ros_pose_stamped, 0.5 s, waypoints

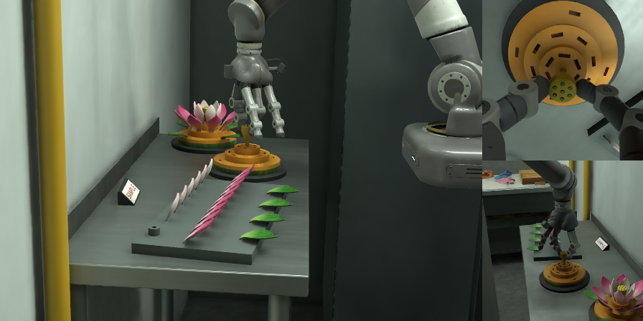R 523 -196 120, 0 -1 -100, -50 86 0, 25, tips 0 -25 176, 30 106 171, 0 23 178, -30 106 171. Base. Camera 497 1747 527, 2 -97 -25, -100 -3 2
pose: {position: {x: 0.5232, y: -0.1964, z: 0.1201}, orientation: {x: 0.261, y: -0.965, z: 0.002, w: 0.002}}
gripper: {position: 0.0247}
thumb: {thumb_x: 0.0000, thumb_y: -0.0253, thumb_z: 0.1761}
index: {index_x: 0.0303, index_y: 0.1057, index_z: 0.1710}
middle: {middle_x: 0.0000, middle_y: 0.0227, middle_z: 0.1781}
ring: {ring_x: -0.0303, ring_y: 0.1057, ring_z: 0.1710}
base: {forward: 0.0000, left: 0.0000, turn_left: 0.000}

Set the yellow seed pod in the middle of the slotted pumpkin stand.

pose: {position: {x: 0.5228, y: -0.1963, z: 0.1130}, orientation: {x: 0.261, y: -0.965, z: 0.002, w: 0.002}}
gripper: {position: 0.0099}
thumb: {thumb_x: 0.0000, thumb_y: -0.0228, thumb_z: 0.1756}
index: {index_x: 0.0303, index_y: 0.1064, index_z: 0.1704}
middle: {middle_x: 0.0000, middle_y: 0.0192, middle_z: 0.1776}
ring: {ring_x: -0.0303, ring_y: 0.1064, ring_z: 0.1704}
base: {forward: 0.0000, left: 0.0000, turn_left: -0.001}
